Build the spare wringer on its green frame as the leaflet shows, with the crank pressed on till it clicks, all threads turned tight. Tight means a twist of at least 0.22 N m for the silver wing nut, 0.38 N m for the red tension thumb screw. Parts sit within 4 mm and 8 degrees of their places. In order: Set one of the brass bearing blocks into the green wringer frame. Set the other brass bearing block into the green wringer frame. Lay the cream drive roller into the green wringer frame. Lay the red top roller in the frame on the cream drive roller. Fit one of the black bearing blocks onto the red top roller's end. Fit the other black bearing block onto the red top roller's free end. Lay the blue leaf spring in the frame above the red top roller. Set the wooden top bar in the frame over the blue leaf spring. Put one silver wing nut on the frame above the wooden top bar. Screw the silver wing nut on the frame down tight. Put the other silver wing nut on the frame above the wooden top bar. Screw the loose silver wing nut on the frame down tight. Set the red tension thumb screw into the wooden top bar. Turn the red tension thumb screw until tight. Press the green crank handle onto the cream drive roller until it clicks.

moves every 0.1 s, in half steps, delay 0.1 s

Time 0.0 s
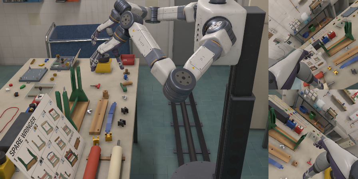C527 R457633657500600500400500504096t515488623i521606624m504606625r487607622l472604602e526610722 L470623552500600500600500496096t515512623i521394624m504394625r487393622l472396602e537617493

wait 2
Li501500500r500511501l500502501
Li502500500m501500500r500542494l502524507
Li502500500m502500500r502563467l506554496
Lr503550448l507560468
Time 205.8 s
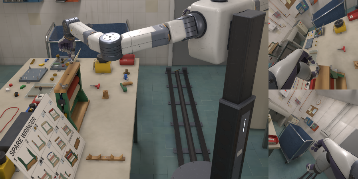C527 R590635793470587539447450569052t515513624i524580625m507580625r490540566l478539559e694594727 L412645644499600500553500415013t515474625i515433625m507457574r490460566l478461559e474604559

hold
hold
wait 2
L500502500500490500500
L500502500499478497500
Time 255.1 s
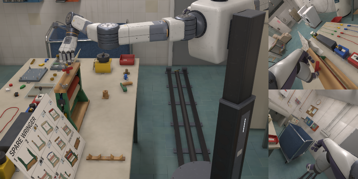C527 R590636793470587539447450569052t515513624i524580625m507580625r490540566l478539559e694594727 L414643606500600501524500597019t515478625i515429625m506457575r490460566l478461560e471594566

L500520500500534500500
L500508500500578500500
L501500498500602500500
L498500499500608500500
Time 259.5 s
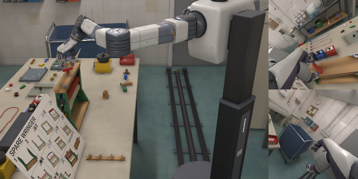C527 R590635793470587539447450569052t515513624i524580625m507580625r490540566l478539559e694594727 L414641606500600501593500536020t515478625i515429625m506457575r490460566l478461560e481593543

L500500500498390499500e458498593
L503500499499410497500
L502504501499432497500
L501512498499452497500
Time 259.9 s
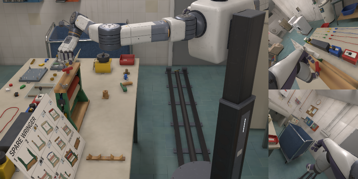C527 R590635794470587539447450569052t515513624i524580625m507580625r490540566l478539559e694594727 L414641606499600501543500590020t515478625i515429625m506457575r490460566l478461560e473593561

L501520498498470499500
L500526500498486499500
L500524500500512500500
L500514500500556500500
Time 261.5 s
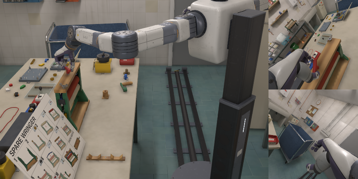C527 R590635793469587539447450569052t515513624i524580625m507580625r490540566l478539559e694594727 L414647606501600500582499442021t517478624i515427625m506457575r490460566l478461560e490592532

L499500502502588501500t491498499
L500500500500590500500
L502500501500596500500
Re500502500 L502500501500604500500e450504578
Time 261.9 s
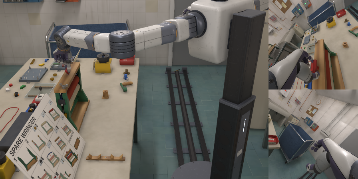C527 R590635793470587539447450569052t515513624i524580625m507580625r490540566l478539559e694594727 L414647606500600500535500406021t516478625i515428626m506457575r490460566l478461560e486593536

L502500501500598500500t491497498i502505499
L500498500500582500500
L502486501500544500500t491497499
L502468501500502500500i501505499
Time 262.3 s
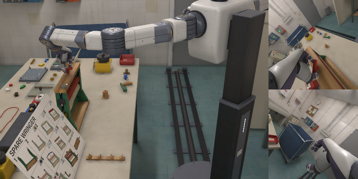C527 R590636793470587539447450569052t515513624i524580625m507580625r490540566l478539559e694594727 L414647606500600501471501404021t515478624i515428625m506457575r490460566l478461560e477594551

L500462500497456501500
L501474498497416501500t492494498i500505499
L504494497498398499500t503499500i499499500
L503500499500400500500t508502501i499497501
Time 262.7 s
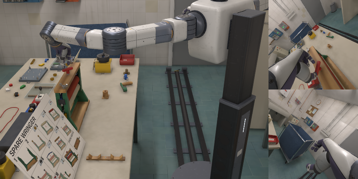C527 R590635793469587539447450569052t515513624i524580625m507580625r490540566l478539559e694594727 L414641606500600499496499400016t506476623i516432625m506457575r490460566l478461560e480593545

L499502502502406501500
L501502503502412501500
L502500501502414501500t502501500
L502498501500414500500i499499500
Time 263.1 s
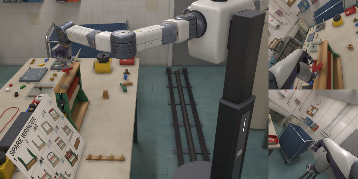C527 R590635793470587539447450569052t515513624i524580625m507580625r490540566l478539559e694594727 L414642606500600500553500416019t514477624i516429625m506457575r490460566l478461560e489593533

L500498500500412500500
L499500502500410500500
L497500501500402500500
L497502501500392500500
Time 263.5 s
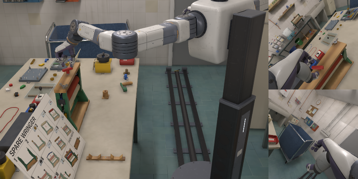C527 R590635793470587539447450569052t515513624i524580625m507580625r490540566l478539559e694594727 L414641606500600500595500469020t515478624i515429626m506457575r490460566l478461560e489592533

Re500502500 L497502501498386499500e451498572
L499500502498384499500
L497496501498384499500
L500502500498384499500
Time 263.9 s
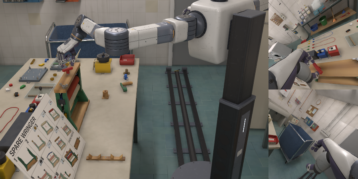C527 R590635793470587539447450569052t515513624i524580625m507580625r490540566l478539559e694594727 L414641606500600501589500546020t515478624i515429626m506457575r490460566l478461560e480593545

L501500498498400499500
L503502499496420498500
L503508499499444497500e483500550
L502516501499460497500e490500536
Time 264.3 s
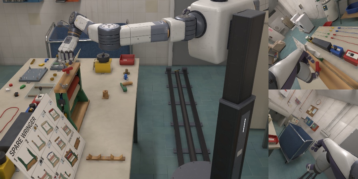C527 R590636794470587539447450569052t515513624i524580625m507580625r490540566l478539559e694594727 L414641606499600501544500590020t515478624i515429626m506457575r490460566l478461560e472593562

L500522500500478500500
L500526500500494500500
L500520500500532500500
L498508499500572500500
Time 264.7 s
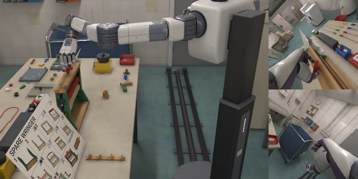C527 R590636793470587539447450569052t515513624i524580625m507580625r490540566l478539559e694594727 L414646606500600500520500598020t515478624i515429626m506457575r490460566l478461560e471594567

L501500498500594500500
L499500497500600500500t498499500
L497502501500602500500t494499500i501502500
L497502501500604500500t493498500i502502500
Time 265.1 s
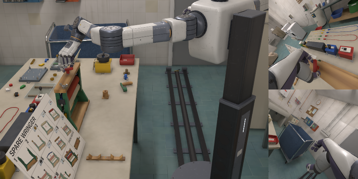C527 R590635793469587539447450569052t515513624i524580625m507580625r490540566l478539559e694594727 L414647606500600500570500571021t520479624i514427626m506457575r490460566l478461560e476594553

L499500502502604501500t492498500
L499500502502600501500t491498499
L499500502502588501500t491498499i502503499
L499500502500568500500t490498499
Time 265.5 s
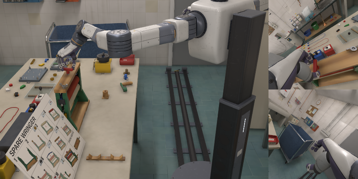C527 R590635793469587539447450569052t515513624i524580625m507580625r490540566l478539559e694594727 L414647606500600500600500507021t519478625i514427626m506457575r490460566l478461560e485594538

L499500502500542500500
Lt490498499i502504500
L498500504502506501500t487497499
Lt486497499i503505500
